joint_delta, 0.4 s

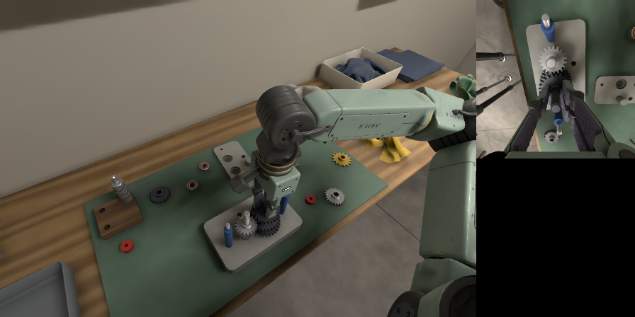R joints 65 105 -65 130 -62 98 -12, 550 25 965, 0 0 -100, 99 -12 0, 22. Torso joints 618. Base. Camera 369 227 1421, 54 -37 -75, -55 -83 1

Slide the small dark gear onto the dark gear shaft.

R502492485511484490502490 B500500500
